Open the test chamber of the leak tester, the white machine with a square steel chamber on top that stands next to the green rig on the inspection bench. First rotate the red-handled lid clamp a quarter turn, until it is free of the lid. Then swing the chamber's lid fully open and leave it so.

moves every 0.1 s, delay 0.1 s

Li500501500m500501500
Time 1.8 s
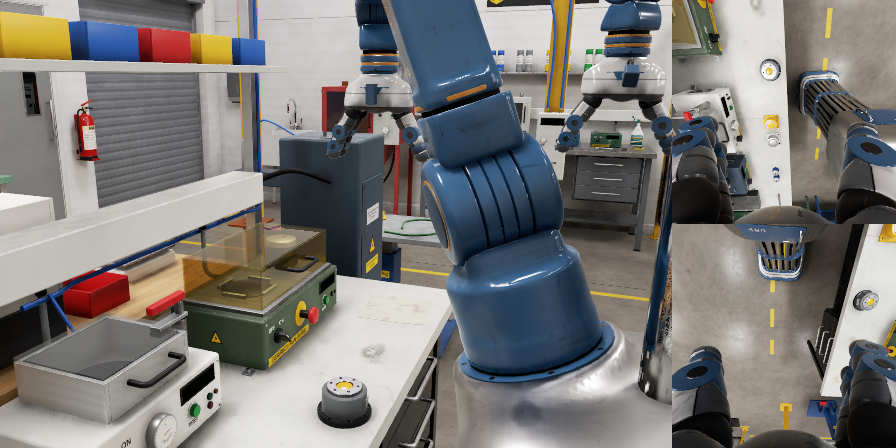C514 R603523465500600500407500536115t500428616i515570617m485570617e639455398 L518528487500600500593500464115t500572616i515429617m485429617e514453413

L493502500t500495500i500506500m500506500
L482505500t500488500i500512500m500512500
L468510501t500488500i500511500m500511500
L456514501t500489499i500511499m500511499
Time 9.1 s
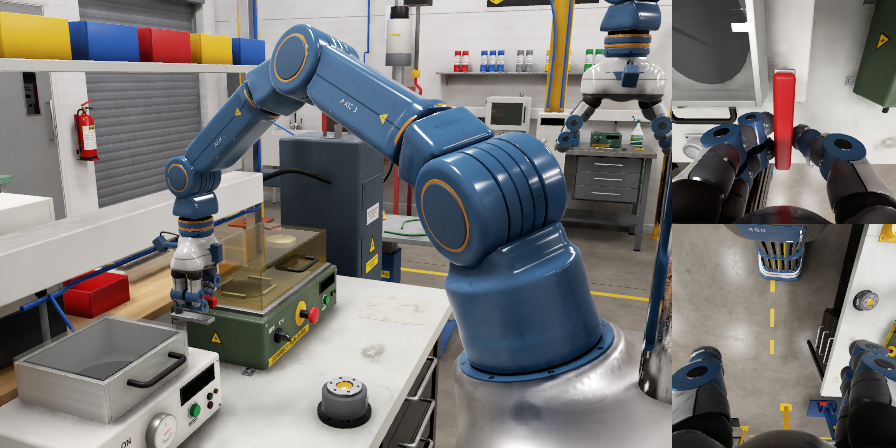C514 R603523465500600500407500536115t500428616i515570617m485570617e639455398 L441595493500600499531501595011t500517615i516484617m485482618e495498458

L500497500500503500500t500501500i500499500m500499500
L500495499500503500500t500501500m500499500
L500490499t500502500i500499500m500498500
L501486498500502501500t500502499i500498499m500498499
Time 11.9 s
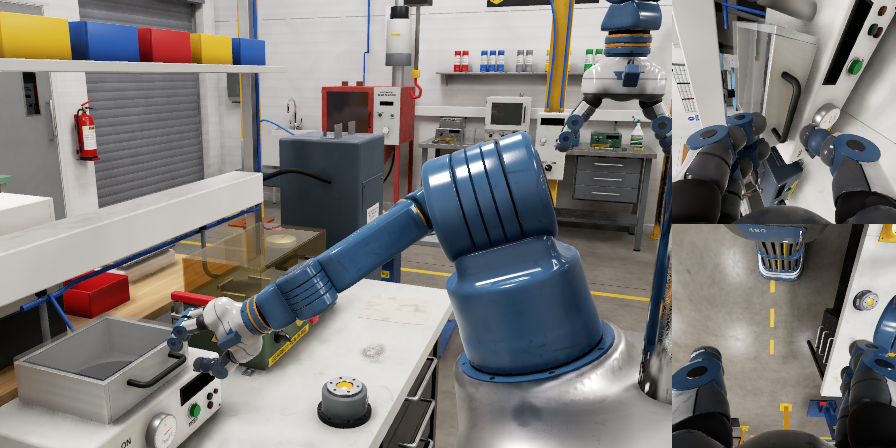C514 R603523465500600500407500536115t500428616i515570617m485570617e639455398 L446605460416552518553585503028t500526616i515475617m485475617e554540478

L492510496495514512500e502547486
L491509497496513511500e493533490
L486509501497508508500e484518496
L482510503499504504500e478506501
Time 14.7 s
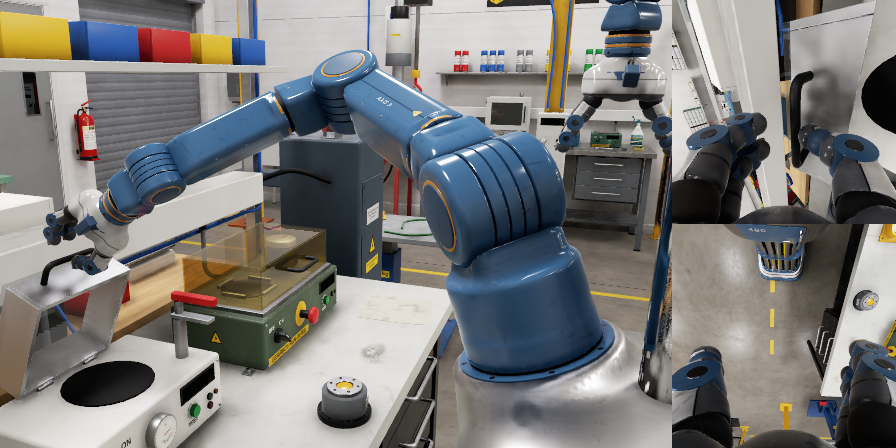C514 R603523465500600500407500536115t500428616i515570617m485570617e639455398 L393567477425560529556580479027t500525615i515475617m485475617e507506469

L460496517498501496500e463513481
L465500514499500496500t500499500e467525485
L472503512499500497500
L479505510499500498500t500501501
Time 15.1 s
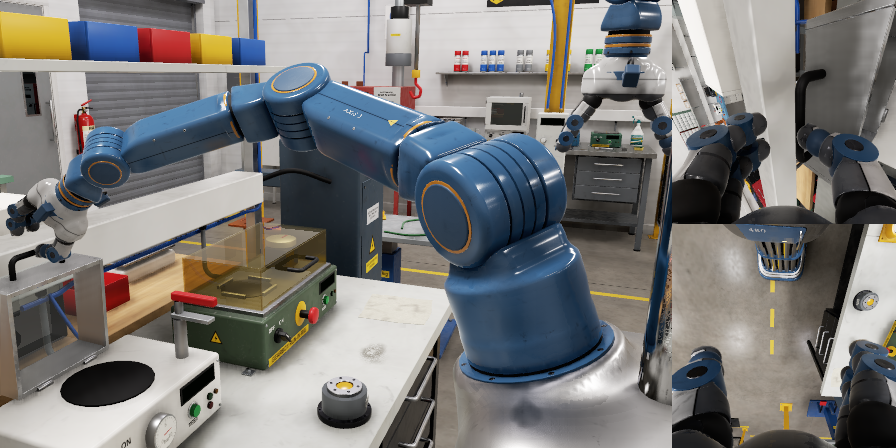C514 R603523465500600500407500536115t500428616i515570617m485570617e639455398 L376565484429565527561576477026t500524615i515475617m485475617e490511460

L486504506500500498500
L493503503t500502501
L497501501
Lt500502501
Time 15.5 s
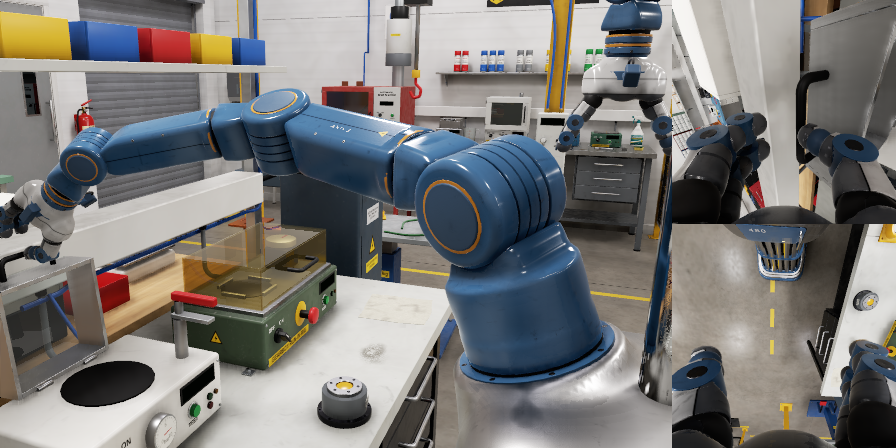C514 R603522465500600500407500536115t500428616i515570617m485570617e639455398 L371566486431567527563574476027t500525615i515475617m485475617e483519456

hold
hold
L503497499t500505501i500497500m500497500
L509492496t500512500i500492500m500492500
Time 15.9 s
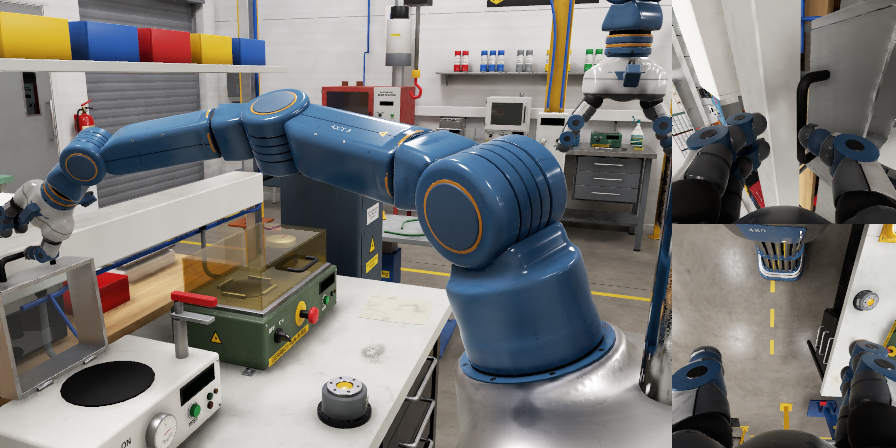C514 R603523465500600500407500536115t500428616i515570617m485570617e639455398 L371566486431567527563574476028t500526616i515475617m485475617e483519455

L521485492t500516500i500486500m500486500
L533478488t500517499i500482500m500483500
L541477484t500514500i500484500m500484500
L542482482499500500500
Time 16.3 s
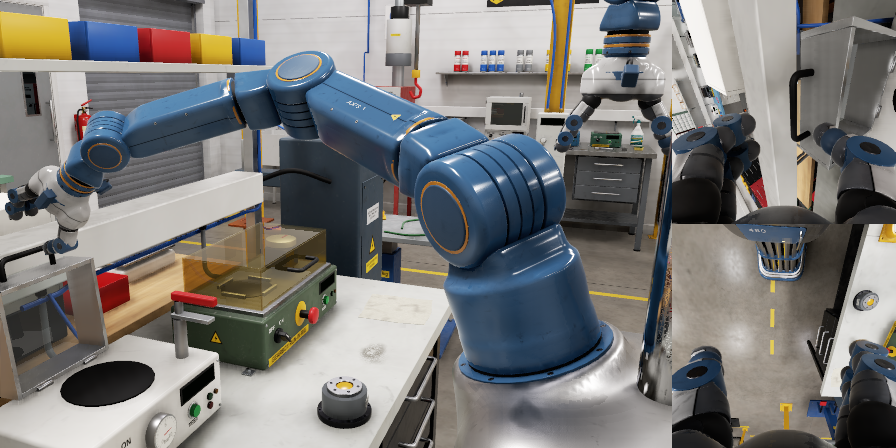C514 R603523465500600500407500536115t500428616i515570617m485570617e639455398 L381559482430566527562575476057t500541616i515462617m485462618e492507460

L533490485
L522495490
L511498495
L504500498
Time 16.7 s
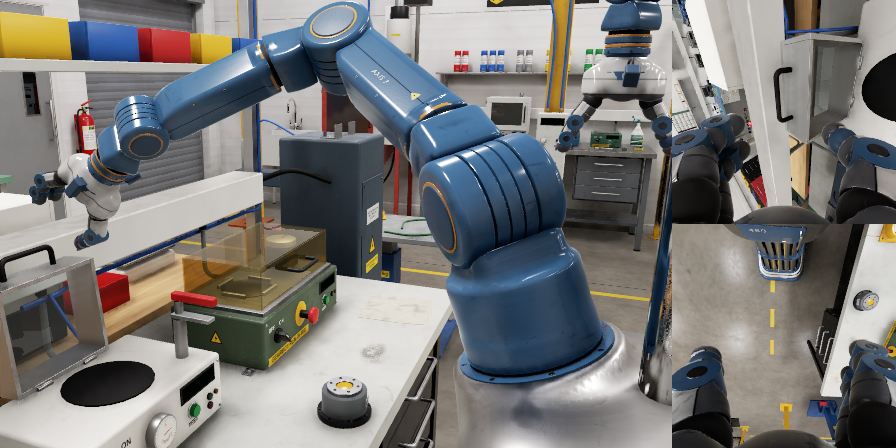C514 R603523465500600500407500536115t500428616i515570617m485570617e639455398 L394554477430566527562575476071t500548616i515454617m485454617e504491460

hold
hold
hold
hold
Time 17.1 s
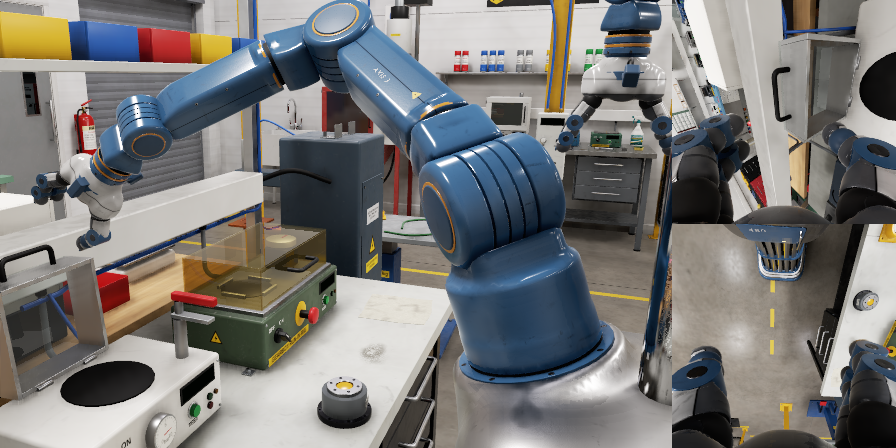C514 R603523465500600500407500536115t500428616i515570617m485570617e639455398 L395554477430567527562575476071t500548616i515454617m485454617e505490460

hold
hold
hold
hold
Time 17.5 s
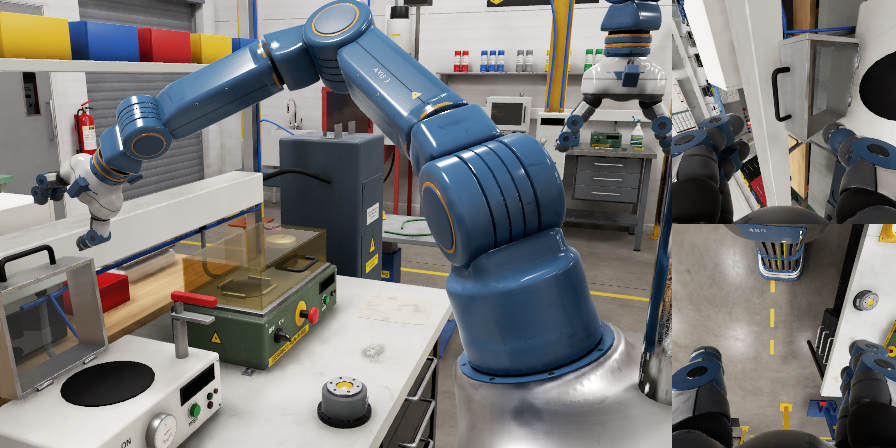C514 R603523465500600500407500536115t500428616i515570617m485570617e639455398 L395554477430567527562575476071t500548616i515454617m485454617e505490460

done
